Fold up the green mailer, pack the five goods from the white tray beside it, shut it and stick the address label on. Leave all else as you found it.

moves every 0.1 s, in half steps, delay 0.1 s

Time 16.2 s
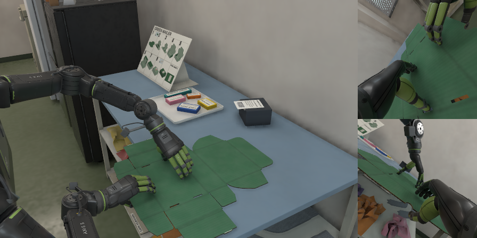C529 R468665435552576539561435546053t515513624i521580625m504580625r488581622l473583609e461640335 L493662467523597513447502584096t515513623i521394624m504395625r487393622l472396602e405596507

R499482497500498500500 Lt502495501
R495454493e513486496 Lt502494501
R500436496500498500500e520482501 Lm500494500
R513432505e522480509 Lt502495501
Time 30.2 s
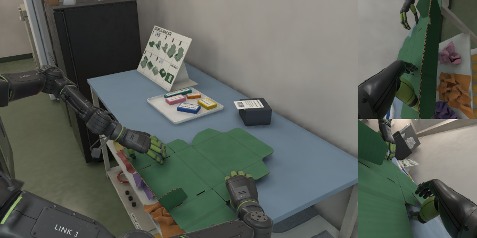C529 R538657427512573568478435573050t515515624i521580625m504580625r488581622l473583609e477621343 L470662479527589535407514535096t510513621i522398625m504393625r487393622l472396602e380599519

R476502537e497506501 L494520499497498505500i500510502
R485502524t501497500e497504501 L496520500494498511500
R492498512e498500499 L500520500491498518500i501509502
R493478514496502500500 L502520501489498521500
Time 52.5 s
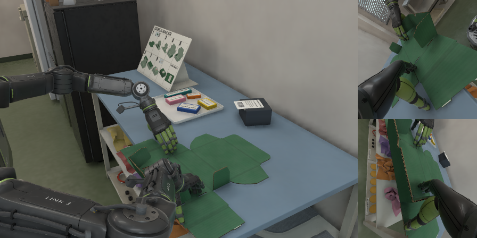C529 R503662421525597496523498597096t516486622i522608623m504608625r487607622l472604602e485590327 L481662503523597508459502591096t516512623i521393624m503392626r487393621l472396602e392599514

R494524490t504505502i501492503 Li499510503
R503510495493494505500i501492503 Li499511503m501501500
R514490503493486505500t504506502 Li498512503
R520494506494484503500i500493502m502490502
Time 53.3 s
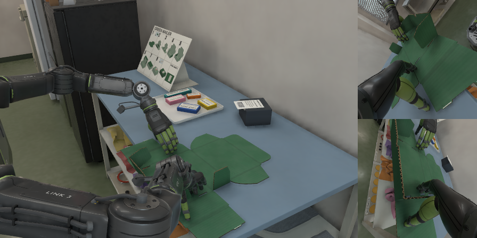C529 R506662422524597497512500599095t517490624i521600626m505600627r487607622l472604602e486588329 L482662502523597508459502591096t515512623i519396625m504394625r487393621l472396602e393599514

R502528496493504501500i500506498 L508520506507502504500i501512503
R499526497490508502500i501505498m500502499 L513520509506504505500
R496524495490510502500t500499500i502503499 L519522512507506504500
R492524494492512503500 L521522511509508505500
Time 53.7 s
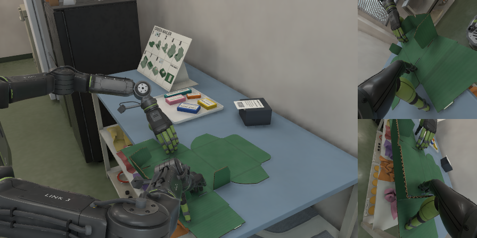C529 R505662422525597497515499599096t514488623i519606624m504607625r487607622l472604602e485589329 L483661503523597507462502592096t515513623i521397625m504394625r487393621l472396602e396599512

R490522493492512503500 L522522509509508505500
R489522494492510503500i503500500m501498501 L523522507509506505500
R491520495492508503500t504500501i503498501m501497502 L517522506508504502500
R494520495i504496501m501495502 L512522506i497511502
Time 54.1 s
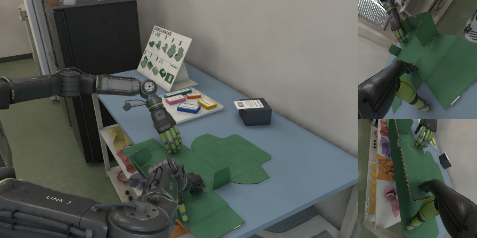C529 R504663422525597496522499598096t512487622i519609623m503610624r487607622l472604602e485591328 L487661503523597505469503595096t515513623i522398625m504394625r487393621l472396602e402600508

R496520495493502505500i504494502
Rt505501501i504492503m501493503
Ri503489504
Rt505502501i503488503m502492502 Li496511502
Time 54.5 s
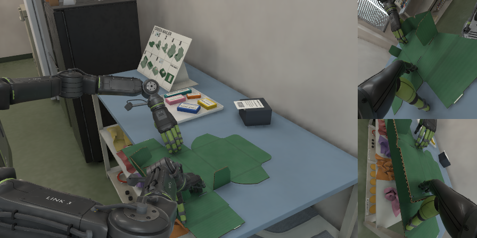C529 R504663422525597496523499597096t514487622i520608623m503610624r487607622l472604602e485591328 L487661503524597504470503595096t515513623i522398625m504394625r487393621l472396602e403600507

R497522494i503488504m502492502
Rt504503501i503487504
Ri502486504m502492501
Ri502486503
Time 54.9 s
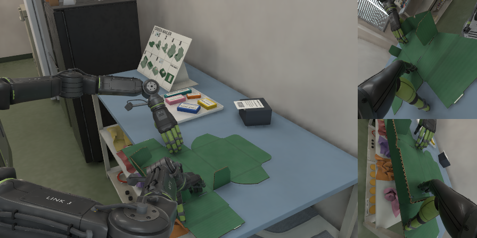C529 R504662422525597496523498597096t516486622i521606624m504608625r487607622l472604602e485591328 L487661503524597505470503595096t515513623i521398625m504394625r487393621l472396602e403600507

R497520492491498504500t502504501m502491501
R502514492491488504500i502486503
R505510494492482503500 L503516506
R505520494492486503500t500502501m501497501 L503494506e499480506
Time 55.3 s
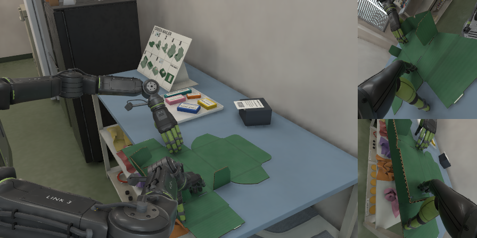C529 R504662422524597497518499598096t518489623i521603625m505602626r487607622l472604602e485589328 L487661503524597504470503595096t515513623i520397625m504394625r487393621l472396602e403600507

R503532495i502488503 L503474506508494502500t500488502i499514503m500508501r500508500l500505503
R500534491t499500500i502488503m500501500 L503472508497488494500t500483501i502512500m500513500r500512500l500509505
Rt498501500m500504499 L500484509482482486500t500485501i502504498m500512500r500512500l500509504
Rt498501500i503491502m500504499 L499494511477478484500t500489500i502502498m500512500r500512500l500509504
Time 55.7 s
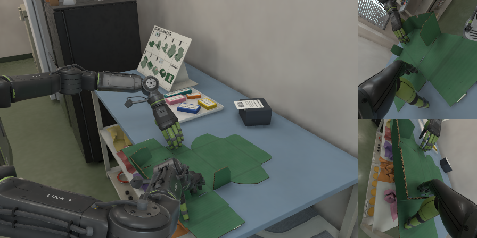C529 R505662423524597499513497599096t517488623i521600626m505600626r487607622l472604602e485589328 L488657504526596504464505593076t515499625i520413627m504403625r488403621l472402606e399598511

R499534488t498501500m499505499 L500494509476478481500t500489500i501506499m500512500r500512500l500508503
Rt498501500 L498494508476480481500t500494500i500505500m500512500r500512500l500510502
R499534488488500501500t498502500 L498496508476480481500t500496500i500505500m500505500r500505500l500507501
R497532487491500495500t497502500 L500496509476478481500t501500500i500501500m500499500r500504500l500505500
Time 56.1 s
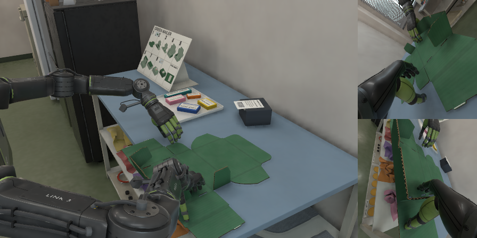C529 R505662423524597500513497599096t517488623i520600626m504605625r487607622l472604602e485589328 L488656506538592494454524585057t515489625i521417625m504416625r488415621l472412609e391603513

R496530487497500489500 L500496509475478483500t501492500i500505500m500501500
R494530486500500487500t498504501 L499496506475480483500t500501500i500501500m500501500
R495526484503500486500 L500498504476480481500t500492499i500505499m500504499
R496526482506498485500t501505501e489528478 L500500504476478481500t499502500i500499500m500502500e465552489
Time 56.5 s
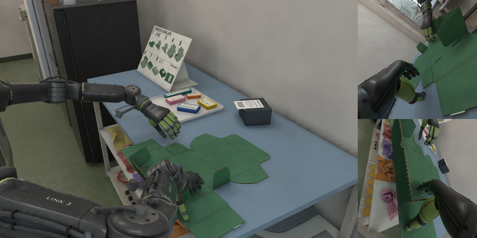C529 R504662423531595501513495599096t513487622i521599626m504606625r487607622l472604602e484591326 L488655508552584485446546571051t516485625i521421625m504418625r488419621l472417610e383610514

R498524481508498484500t502506501e488528476 L503502504478480482500
R500522482508500488500t503506501 L508510497484486487500t500503500e489546478
R503522486506500492500t504504501 L514514494490492493500e502534479
R506522489505498496500t505502501 L512512495495496497500
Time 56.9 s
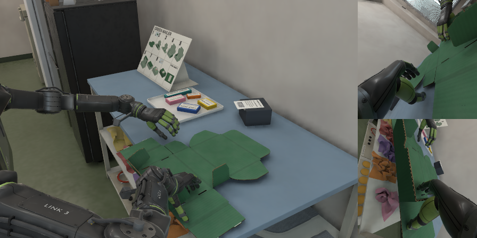C529 R503661422542591505513489598096t511490622i522598626m504606625r487607622l472604602e483595323 L489655508565574480445563554051t515486624i521420625m504420625r488419621l472417610e378621510

Rt506502501
Rt507503501i501494501
L501502498t500502500
Rt508503501i500495501 Lt500503501
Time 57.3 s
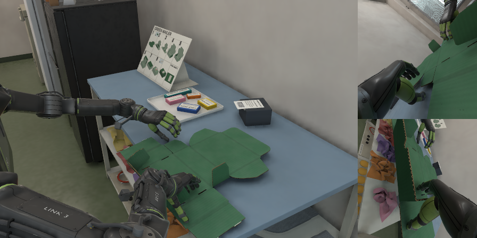C529 R503661422543590506512488599096t512489622i522597626m504606625r487607622l472604602e483596322 L490656508566573480445565552050t515485624i521420625m504420625r488419621l472417610e378622510

hold
R506524489t509502501 Lt501504501
Ri500495501
Rt510502501i499495501 Lt501505500
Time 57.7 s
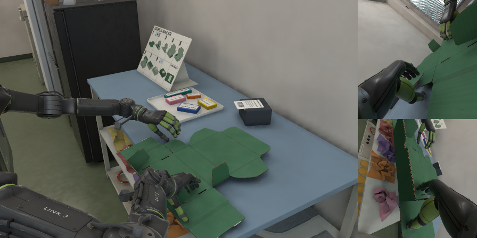C529 R503661422544590506511488599096t512489622i522598626m504606625r487607622l472604602e483596322 L490656508566573480445565552050t515485625i521420625m504420625r488419621l472417610e378622510

hold
Rt511502501 Lt501506500
hold
Rt512502501i500496501 Lt501506500
hold
Rt513502500 Lt501507500
Ri499497500
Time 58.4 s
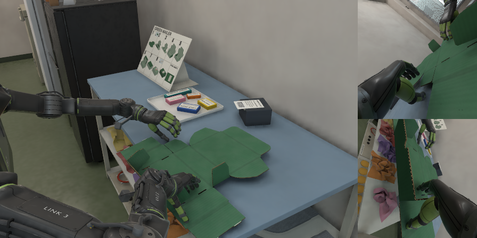C529 R503661422544590506510488599096t513490623i521598627m504606625r487607622l472604602e483595322 L490656508566573480445565552050t515485624i521420625m504420625r488419621l472417610e378622510

Rt514501500 Lt501507500
Rt513501500i499498500 Lt501507500
Rt511501501
Rt508501500i500497501 Lt501507500
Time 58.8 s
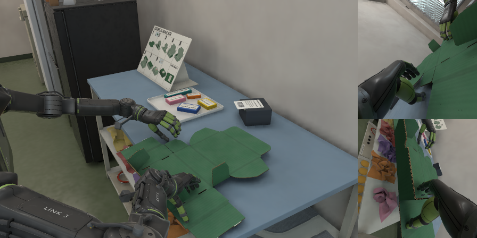C529 R503661422544590506510488599096t514490623i521598626m504606625r487607622l472604602e483595322 L490656508566573480445565552051t515486624i521420625m504420625r488419621l472417610e378622510

Rt509501500
Rt505501500 Lt501508500
Ri500496501
Rt506501500
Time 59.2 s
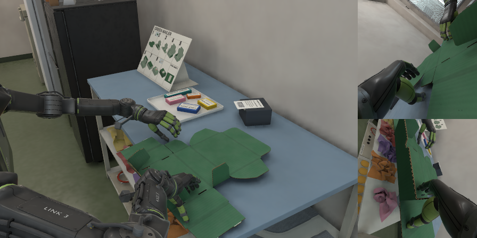C529 R503662422543590506511488599096t512491623i520598626m504606625r487607622l472604602e483595322 L490656508566573480445565552051t515486624i521420625m504420625r488419621l472417610e378622510

Ri500497500
hold
hold
Ri501497501 Lt501508500
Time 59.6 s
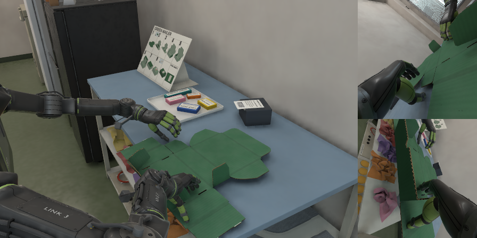C529 R503662422543590506511488599096t512491622i520598626m504606625r487607622l472604602e483596322 L490656508566573480445565552051t515486624i521420625m504420625r488419621l472417610e378622510

hold
Ri501496501
hold
Ri501495501
hold
R504520488503502499500
R502520488507502495500
R500520487509502491500
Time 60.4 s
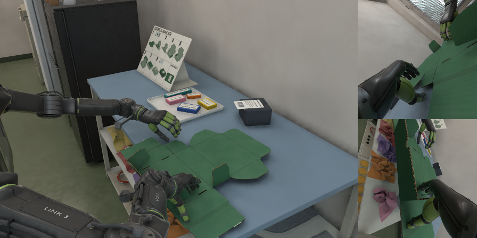C529 R503662422545589507511487599096t512491622i521598626m504606625r487607622l472604602e482597321 L490656508566573479445565552051t515486624i521420625m504420625r488419621l472417610e378622510

R500518487509502491500 Lt501508501
R500518487507502490500i500493502
R501518489506500492500
R503518490i501494501 L505504491t501509500
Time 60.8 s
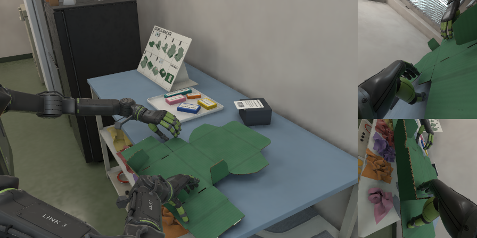C529 R502661421551585511510481598095t511492623i520598626m504606625r487607622l472604602e480601319 L490656508566573480445565552051t515486625i521420625m504420625r488419621l472417610e378622510

R505516491504502500500i501495501 L513504475e506514489
Ri501497500 L523506460e511518483
R505518491i501498500 L528506451500500500500t503505500
R506518492499502506500 L521506459t504504500
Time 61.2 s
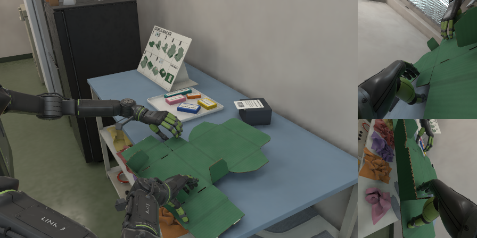C529 R502661421552584512510480597095t511492622i521597627m504606625r487607622l472604602e480601319 L492655504566573480444565552055t513490625i521420625m504420625r488419621l472417610e379623509

R510522494491502518500i501498500 L512506477t505503500
R513524497486502527500 L510494485501502503500t505502500
R514526498484502530500i501497501 L517466475506506510500t506501500
R513528497484502530500i501497501 L530446459511508514500
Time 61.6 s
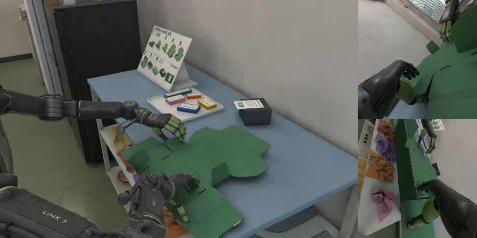C529 R503662422544590507511487599095t511491622i521597626m504606625r487607622l472604602e482597322 L495655499565574481444563553057t514492624i521420625m504420625r488419621l472417610e381624508

R513530496484502530500 L539448446515506519500t503496500
R513530493484502526500 L542468436516504522500t501495500
Rt502501501i503497501e509484527 L547488434516500522500t500494500e562438498
Rt501500501 L545510438513498518500t500494500e563450487
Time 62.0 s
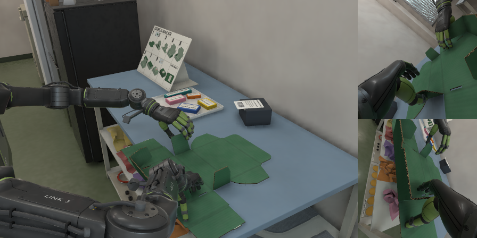C529 R504662422526597500512497599096t517491622i519597626m504606625r487607622l472604602e485588328 L501646488553583486439550562057t518492624i521420625m504420625r488419621l472417610e389612511

Rt499498501 L542530445510498512500t499494500
Rt499497500i502496501 L533542454506498505500
Rt499497499 L522542466t499496500
Ri503498501 L513530484t499497500
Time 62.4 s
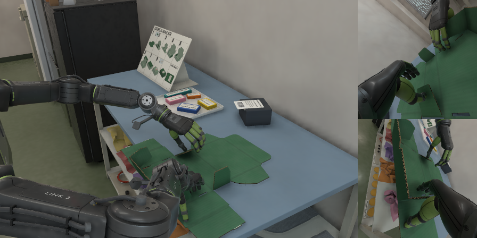C529 R504662422525597501512496599096t518489624i520596627m504606625r487607622l472604602e485587328 L510652476545589493434538564051t516486624i521420625m504420625r488419621l472417610e402607505

Rt498498499 L507516495
Ri503500500 L504504500500500500500
Rt498499499 Lt499500500
Ri502501499
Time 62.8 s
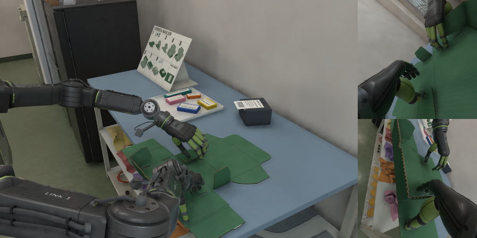C529 R504662422525597501512496599096t516487622i521596627m504606625r487607622l472604602e485587328 L511655474545589494433538564050t515484624i521420625m504420625r488419621l472417610e403608504

Ri502502499 Lt500501500
hold
Rt500501501i502499501 Lt500502500
R501522494t501501501i502498501 L494490515
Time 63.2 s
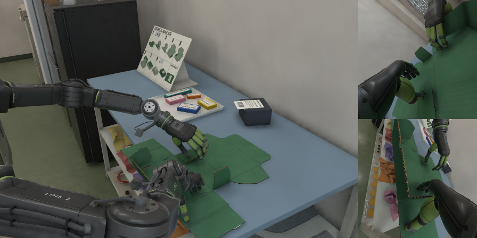C529 R504662422525597501512496599096t515487622i521597626m504606625r487607622l472604602e485587328 L511655474545589494434538564050t515485624i521420625m504420625r488419621l472417610e403608504

R503498495t500502501 L480460539496500498500t500502500
R503476506487496503500i502499500 L467446559497502494500t500495500i500505500m500505500r500505500l500504500
R502458526491482500500t499500500 L458460568497506492500t500495500e452496532
R502450539496470498500i499505499 L462484557504510497500i500505500m500505500r500505500
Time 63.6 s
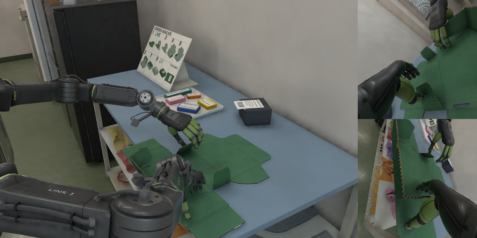C529 R506659423523597497509501600096t516489623i523597626m504606625r487607622l472604602e486585329 L506648483547588492435541564047t515484624i521422625m504422625r488422622l472419610e397606509

R503452542498466499500i498508498 L479498536517512507500t500499500i500501500m500501500r500504500l500505500
R505456543500466500500i498507498 L495510518527514514500t501493499i500504500m500502500
R505460543500466500500i499504499 L504512509529514517500t500497500i500502500m500502500l500502500
R498474548500466500500 L504512509529514517500t500492499i500505499m500503499l500501500
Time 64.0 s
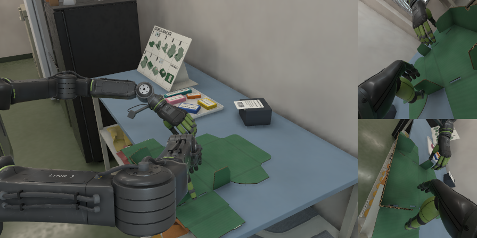C529 R506649434524597503481502598096t515488623i521605624m504606625r487607622l472604602e487579338 L503649491540592501440525576036t515478624i521427625m504426625r488427622l472425610e397602511

R487492556502466501500 L503510508529514517500t500501500i500501500m500501500
R480514557502466501500 L501510507526512516500t500502500i500499500
R476538551500470500500 L502508505520508513500
R479552536501478498500 L500504504514506507500i500499500
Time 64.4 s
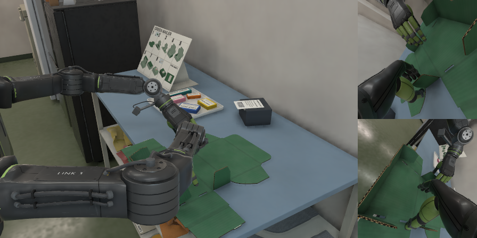C529 R503652446522597508458502591096t515488623i521606624m504606625r487607622l472604602e488586349 L503652494530594516445504584036t515478624i521428625m504427625r488427622l472425610e404597507

R487556516e496534525 L497500501507502504500
R495550502
R497540496
R497530496500500500500
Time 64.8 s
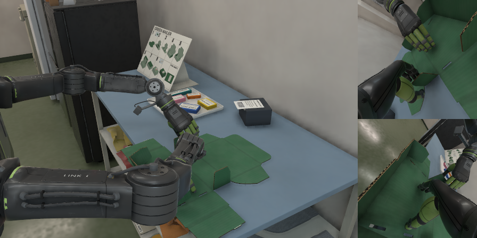C529 R501662448522597510454501589096t515488623i521606624m504606625r487607622l472604602e487591353 L503652494529594518446500584036t515479624i521427625m504427625r488427622l472425610e405596507

R497526496
R499528497
R499528497t501500500i501500500m500501501
hold
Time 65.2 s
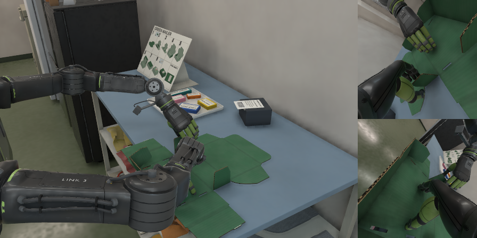C529 R501662448522597513454499589096t514487622i520606624m504605625r487607622l472604602e487594352 L503652494529594518446500584036t515479624i521427625m504427625r488427622l472425610e405596507

L502500501
Rm501503501
hold
Rt501502501i501501500
Ri501501500
Rt501502500m500504500
Rt501503500m500505500
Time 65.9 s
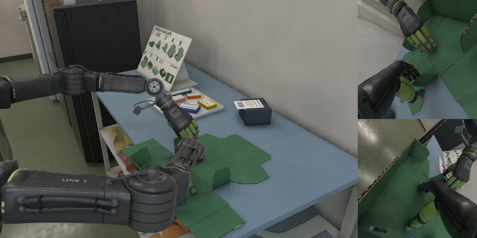C529 R501662448522597513454498589096t515487623i521606624m504605625r487607622l472604602e487594352 L503652494529594518446500584036t515479624i521427625m504427625r488427622l472425610e405597506

hold
Rt502504501
Rt502506502i501500500m500505501
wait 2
Rt501505501m499505500
hold
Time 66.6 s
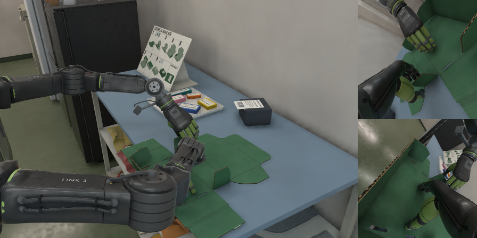C529 R501662448522597513454499589096t515488622i521607624m504606625r487607622l472604602e487594352 L503652494529594518446500584036t515479624i521427625m504427625r488427622l472425610e405597506

Ri500499500
hold
Lt500496500i500505500m500505500r500505500l500504500
Ri500497501 L499500502
Rm500503501 Li500505500m500505500r500505500l500505500
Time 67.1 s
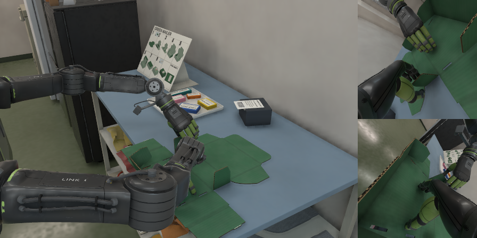C529 R501662448522597512454499589096t515488622i521608623m504608625r487607622l472604602e487594353 L503652494529594518446500584032t515477624i521430625m504429625r488429622l472427610e405597506

Ri500496501 Lt500497500i500505500m500505500r500505500l500505500
Ri500494502 L500500500t500497500i500505500m500505500r500505500l500505500
Ri500493502 Lt500497500i500505500m500505500r500505500l500506500
Rt502505501i500491503 Lt500497500i500505500m500505500r500505500l500506500
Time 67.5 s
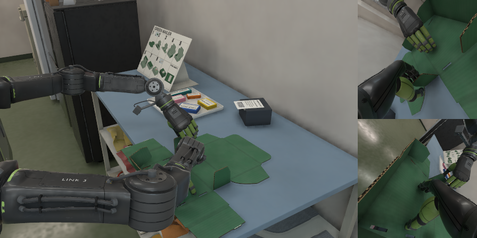C529 R501662448522597513454499589096t515488622i521607623m504607625r487607622l472604602e487594353 L503652494529594518446500584024t515474624i521435625m504435625r488435622l472432610e405597507

Ri500490503m501503500 Lt500497500i500505500m500505500r500505500l500506500
Ri500489503 Lt500496500i500505500m500505500r500505500l501506500
Ri500488503 Lt500496500i500505500m500505500r500505500l501506500
Ri500487503 Lt500496500i500505500m500505500r500505500l500506500
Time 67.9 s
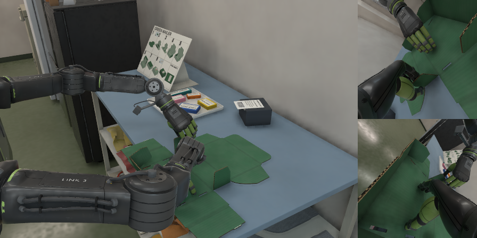C529 R501662448522597513454499589096t515487622i521606624m504606626r487607622l472604602e487594353 L503652494529594518446500584014t515470624i521441625m504441625r488441622l472440610e405597507

Ri500486503 Lt499496500i500505500m500505500r500505500l500505500
Rm500499500 Lt499496500i500506500m500505500r500505500
Rm500497500 Lt500496500m500504500r500504500
Ri501486504 Lt500496500
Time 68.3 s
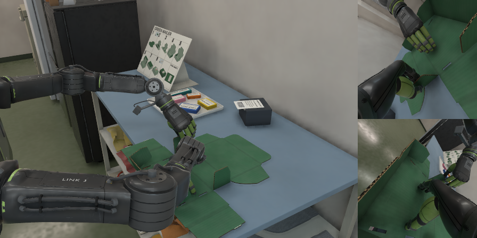C529 R501662449521597513454498589096t515487622i521604624m504609625r487607622l472604602e487594353 L503652494529594518446500584002t515465624i521447626m504448626r488448622l472446610e405597507

Lt500498500i500504499r500505500l500504500
Ri501487503 Lt501492498i499506498m500502499
Lt502486495i499509497m500503498
Lt502484494m500504498
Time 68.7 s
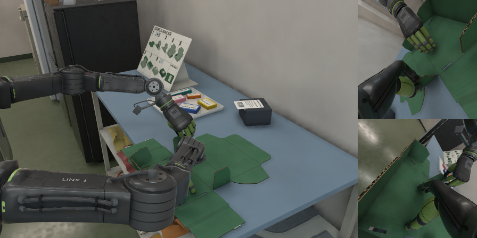C529 R501662449521597513454498589096t515488622i521604625m504607625r487607622l472604602e487594353 L503652494529594518446500584000t515464625i521449626m504449626r487452622l472450610e405597507

Lt502483494i499510496m500505498
Li499511496
Lt501485495
L495496497501500498500
